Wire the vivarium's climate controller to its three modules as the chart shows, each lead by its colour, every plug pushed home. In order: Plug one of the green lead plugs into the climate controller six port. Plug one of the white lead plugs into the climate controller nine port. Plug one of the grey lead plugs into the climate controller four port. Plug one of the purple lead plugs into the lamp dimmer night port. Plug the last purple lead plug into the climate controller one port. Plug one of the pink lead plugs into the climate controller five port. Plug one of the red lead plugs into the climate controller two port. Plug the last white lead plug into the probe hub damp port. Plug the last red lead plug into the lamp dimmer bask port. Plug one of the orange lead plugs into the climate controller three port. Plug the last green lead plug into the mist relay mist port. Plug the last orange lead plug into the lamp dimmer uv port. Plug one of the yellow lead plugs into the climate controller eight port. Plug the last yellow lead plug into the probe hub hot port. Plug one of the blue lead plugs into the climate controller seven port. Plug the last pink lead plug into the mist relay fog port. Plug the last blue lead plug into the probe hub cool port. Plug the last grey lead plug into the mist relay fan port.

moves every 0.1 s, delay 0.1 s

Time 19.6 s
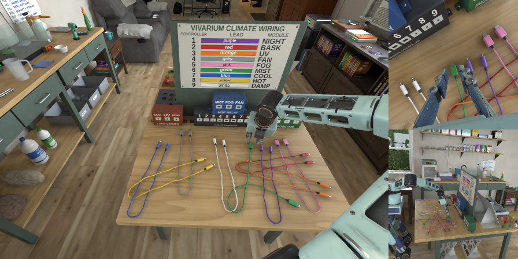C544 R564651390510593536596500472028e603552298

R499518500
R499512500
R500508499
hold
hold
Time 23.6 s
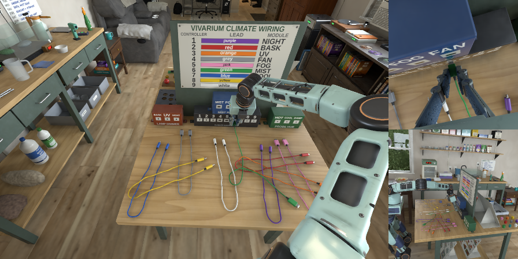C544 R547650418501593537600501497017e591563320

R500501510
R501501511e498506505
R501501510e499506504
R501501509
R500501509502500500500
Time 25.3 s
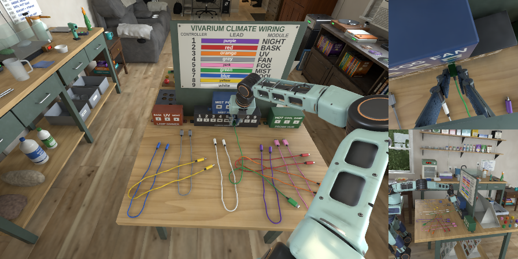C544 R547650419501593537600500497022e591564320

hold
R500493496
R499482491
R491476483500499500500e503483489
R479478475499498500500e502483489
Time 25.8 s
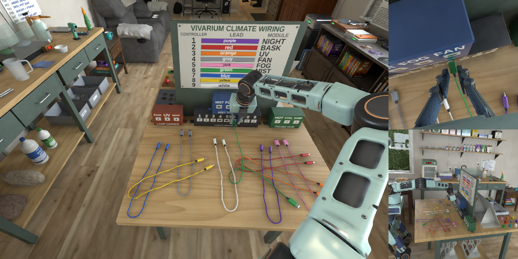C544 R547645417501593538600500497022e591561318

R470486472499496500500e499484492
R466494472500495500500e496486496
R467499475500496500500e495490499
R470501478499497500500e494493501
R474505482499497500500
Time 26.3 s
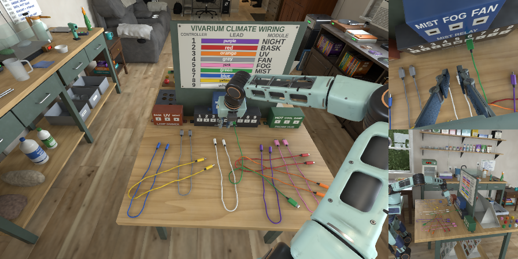C544 R529640401499593538600500504022e590552315

R479507485
R488509491
R496511496
R499509499
R500504500
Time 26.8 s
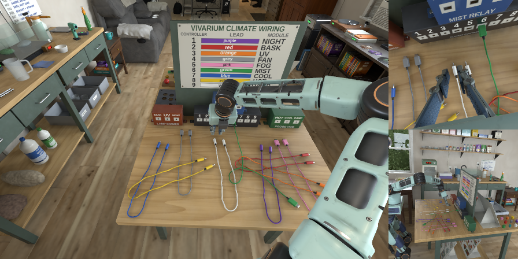C544 R523644397498593537600500506022e588551316

hold
R500500500
hold
R500506500
R500515500500499501500e503510504
R500522499e503514506
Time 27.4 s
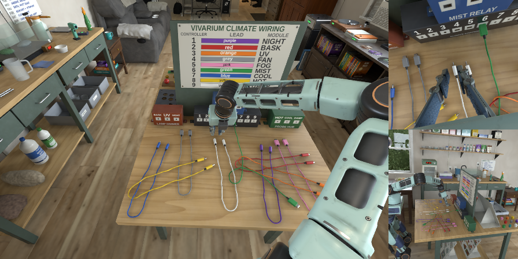C544 R523646397498593537600500506022e588552317

R500525499500500500500e501514507
R499523499
R500520500
R500514500
R500509500
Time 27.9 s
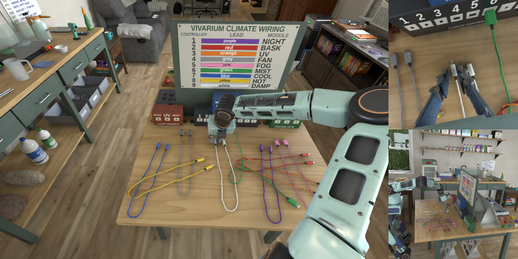C544 R523658397497593537600500506022e588559320

R500504499
hold
hold
R500501500500500500478
hold
hold
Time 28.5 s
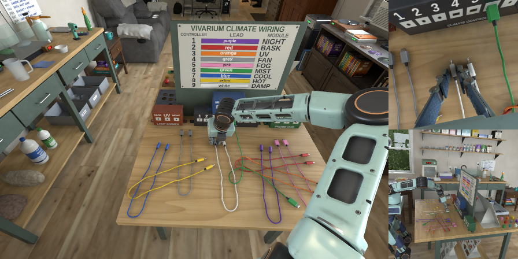C544 R523660397498593537600500506022e588560321

R500501500
hold
hold
hold
R500493500
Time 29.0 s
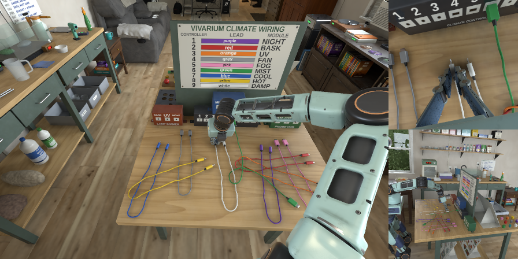C544 R523660397498593537600500506011e588560320

R500483500
R507472499e505487488
R516465497500501500500e511484481
R529468497500502500500e516485476
R538477501500503500500e517491476
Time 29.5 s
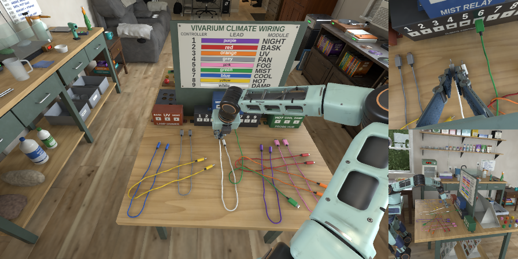C544 R528648396498593538600500506011e590554315

R545486508499503500500e517499479
R546493514499503500500e515505485
R546497518500503500500e513508490
R546499519e511509493
R544500518501502499500e509510495
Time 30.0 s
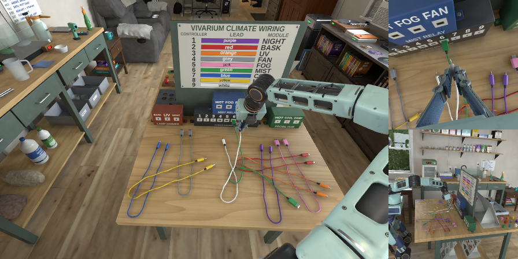C544 R552642402499593537600501500011e599554305

R542502518501503499500e508511497
R536505517
R529509515500501500500
R518513512
R508516509
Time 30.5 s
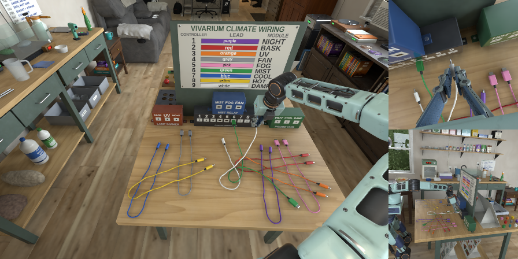C544 R571645411500593536600501498011e603561305

R502515506
R500511504
R500506502
hold
hold
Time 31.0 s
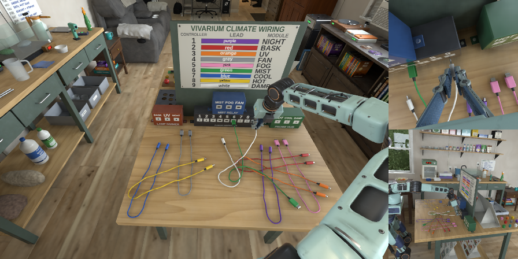C544 R572651413500593537600501497011e603565307

hold
R500499501e501503500
R501499503500500499500e500503501
R501500504
R500500505
R500500505
R501500505
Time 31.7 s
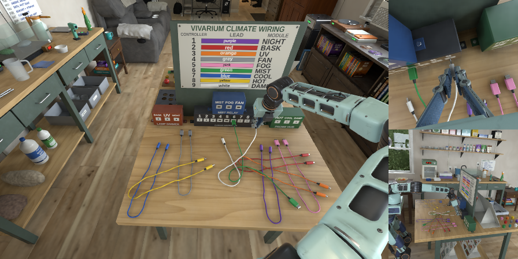C544 R572650415501593537600500498011e602566309

R501500505
R500499506
R500500507
R500500508
R500500507
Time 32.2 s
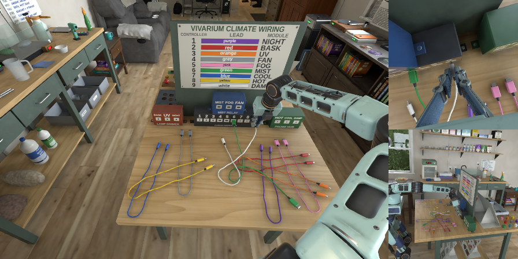C544 R573650417501593536600500497011e601567311

R500500509
R500500510502500500500
R500500511
R500500509
hold
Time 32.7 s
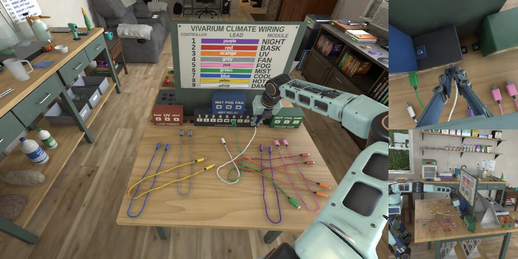C544 R573651419501593536600500497011e600567313

R500499507
R500499504
R500499502
R500499500
R500499499
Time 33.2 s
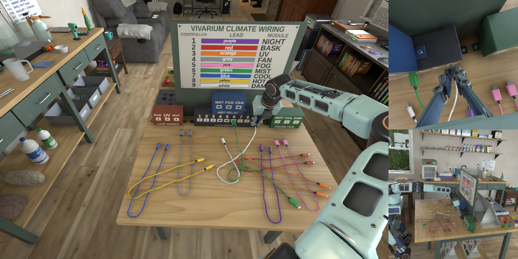C544 R573651419501593536600500497011e600567312

hold
R500499499
hold
hold
R500499499500500500510
R500499499500500500507
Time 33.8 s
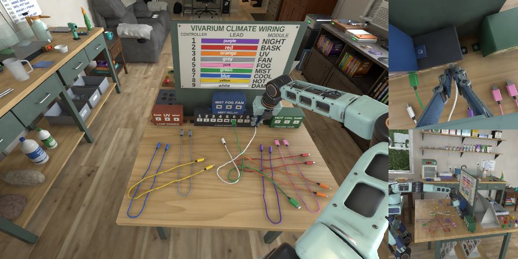C544 R573651418501593537600500497011e600566311

hold
hold
R500494497e502499497
R499483492e503492492
R490477489500500500510e500484492
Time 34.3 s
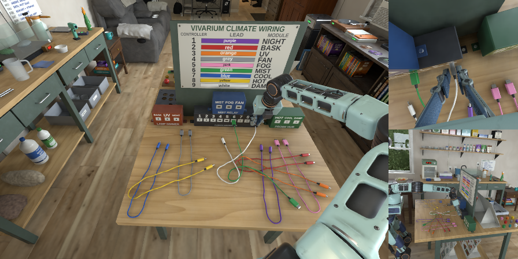C544 R573648417501593537600500497018e601566310

R472478490e494482498
R458485492e488484506
R451494496e484489513
R448498499500499500500e481493517
R448500499e479495519
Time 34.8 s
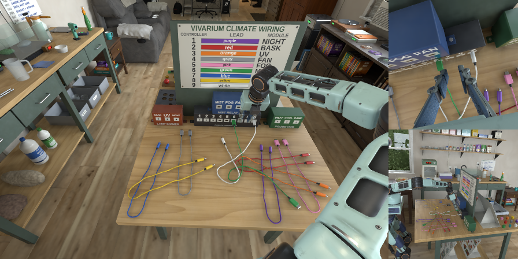C544 R554640413501593537600500498028e597558311

R449500499500499500500e478495519
R448500499e476495519
R449500499500499501500e475497519
R449500498499498501500e474499519
R448500498e472500519
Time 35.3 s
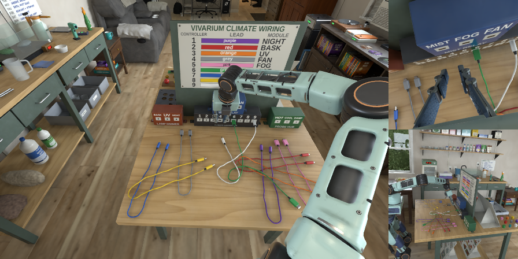C544 R526640413500593538600500499028e584555321

R449500499500499500500e471501519
R450499500e470502518
R450500499501499500500e468502517
R454501499e469502514
R458501499e471503513
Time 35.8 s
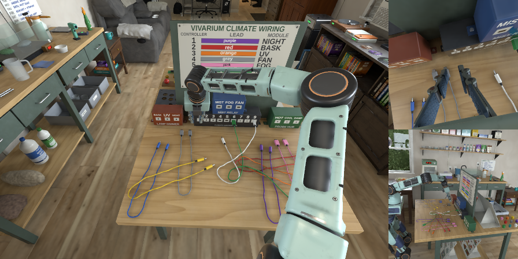C544 R498640412500593538600499501028e567556331

R464503499500499501500
R472506499
R482508500
R491511500
R498510500
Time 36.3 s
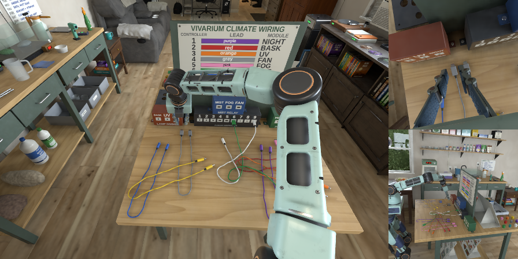C544 R483643412499593538600500502028e555558337

R500505500500500500500
hold
hold
hold
R500508499
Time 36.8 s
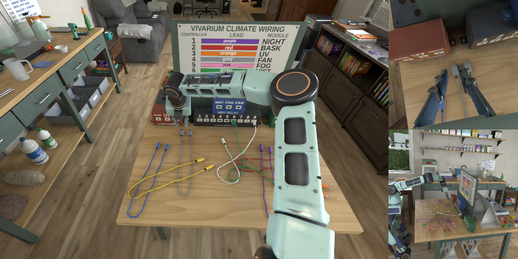C544 R482645412499593538600500502028e554559337

R500517499e502511503
R500524500
R500526500500499500500
R499523499
R499518499
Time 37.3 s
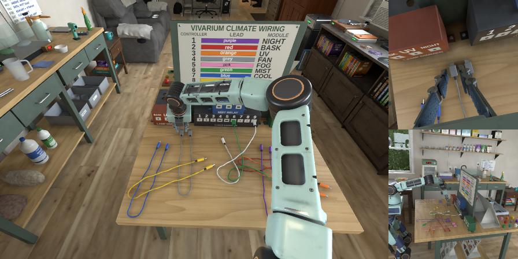C544 R482655411499593537600500503028e554564339

R500512499
R500507499
R500503500
hold
hold
R500502500500500500490
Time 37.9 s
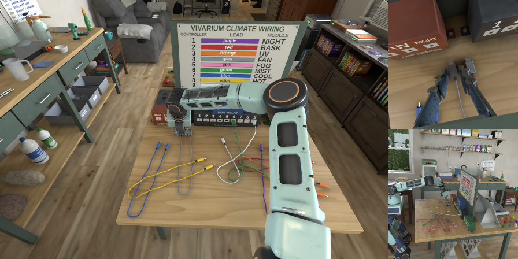C544 R482660411499593538600500503028e553566340

R500502500500500500490
R500502500499500501490
R500502500499500501490
R500501500500500500491
R500502500500500500491
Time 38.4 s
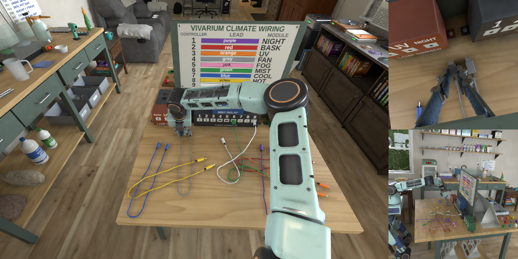C544 R482660411499593537600500503018e553566340

R500500500500500500491
R500490500e503498499
R502478500
R512466497500501500500
R524463495
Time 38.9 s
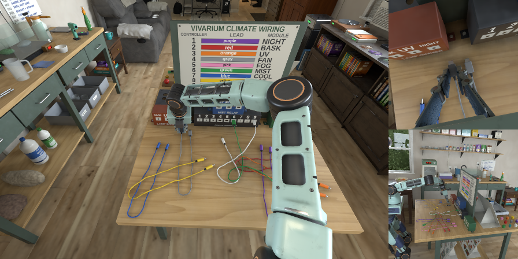C544 R483654411499593538600500503017e554564339

R537470496499502500500e530482483
R547481498499502500500e535489482
R552490502500502500500e535492481
R553494504500502500500e533496482
R552498505499502500500e529499483
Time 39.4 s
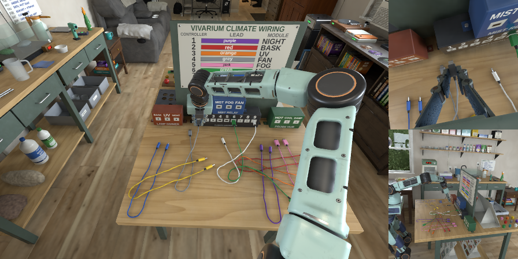C544 R506642410500593538600500500017e570555330

R549501506500502500500e525501485
R543503507500502499500e521504488
R534507507
R521514508
R510518507
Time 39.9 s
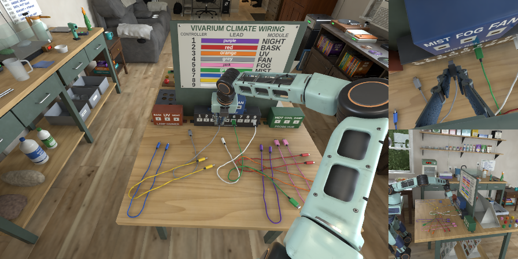C544 R529644414501593537600500497017e583556323

R503516506
R500511504
hold
R501501500
hold
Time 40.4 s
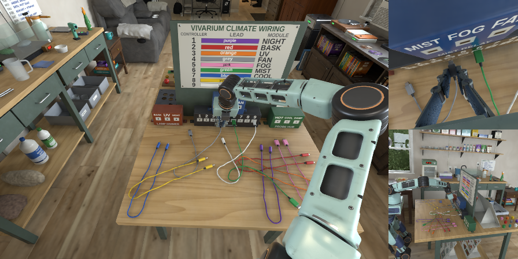C544 R530650416501593537600500497017e583560324

R500500500
hold
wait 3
R499500502
R499500504500500501500
R499500505
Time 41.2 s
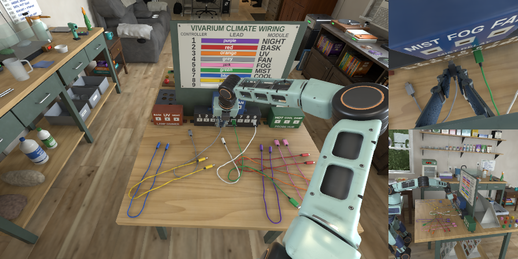C544 R530650416501593537600500497017e583560325

R500500505
R500500505
R500500505
R500500506e499505503
R500500507
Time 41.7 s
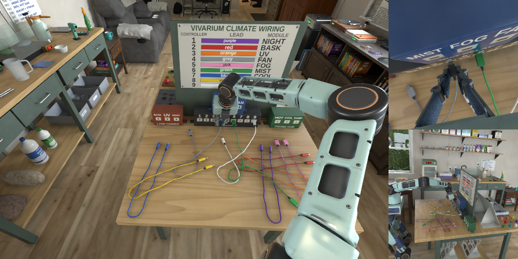C544 R530650418501593537600501497017e582561326

R500500509
R500500510
R500500511
R500500512
R500500509
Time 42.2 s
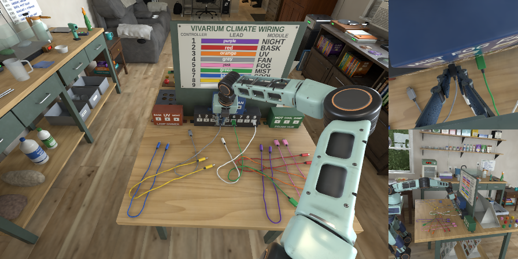C544 R530650420501593536600501497017e581563327

hold
R500500507503500500500
R500500505
R500500502
R499500500
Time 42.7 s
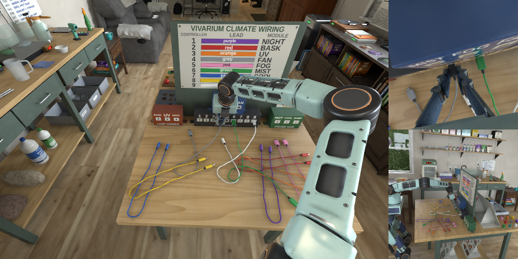C544 R530650420501593536600500497017e581563327

hold
R499500500
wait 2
R500500500500500500510
R500500500500500500505
hold
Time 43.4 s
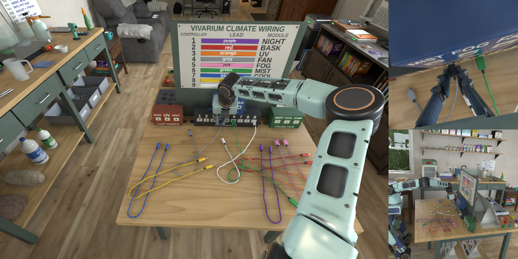C544 R530650420501593537600500496018e581562326

hold
R500496498
R500486493
R504478487e509488488
R516478480500501500503
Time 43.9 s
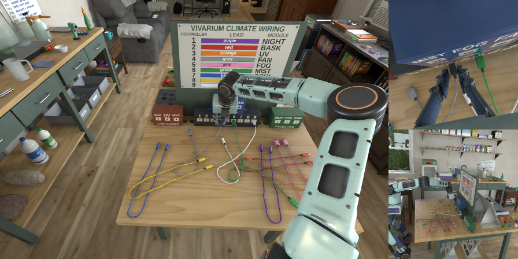C544 R530647419501593538600500497022e582560325

R529483474500502500500
R538491472499504500500
R541497473499505501500e526491468
R542501474499505501500e526494467
R543501473500505500500e524494466
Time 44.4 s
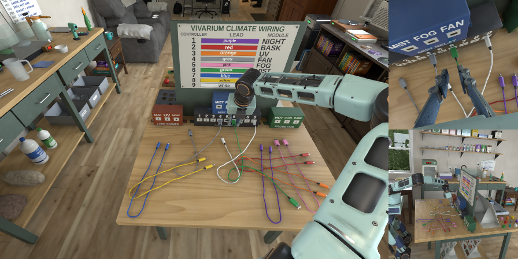C544 R545640406503593538600501491025e594552310

R541500473500504500500e520494467
R539501475499504500500e517495468
R536501478499504500500e514497472
R531502481e512498475
R524506484499502499500e509500482
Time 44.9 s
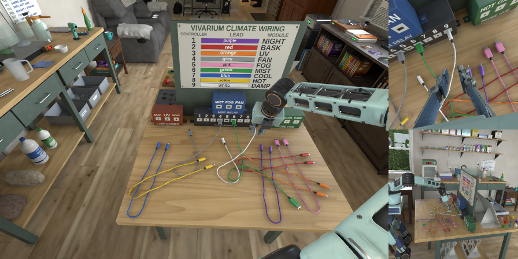C544 R567640392505593537599501483025e604549292

R517509489
R509511495
R503511498500500500500
hold
hold
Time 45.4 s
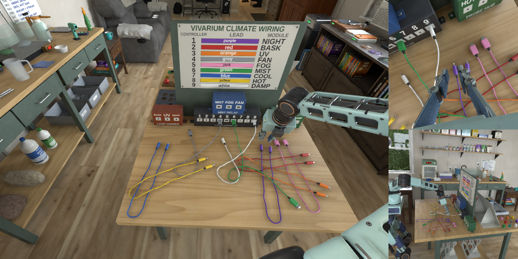C544 R575645387507593537598500482025e608550287

hold
hold
R500509500
R500518500500501500500
R500524500e503512508
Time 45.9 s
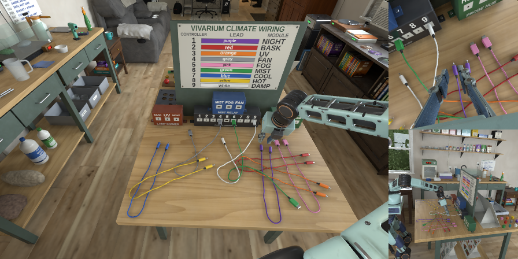C544 R575648387507593537598500481025e608551288

R500524500500501500500e504514507
R501522500
R500518500
R500511500
R500507499500500500475
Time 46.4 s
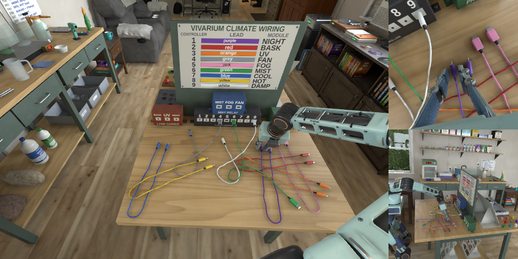C544 R575659387507593537598500480025e609557291

hold
R499502500
hold
R500501500
hold
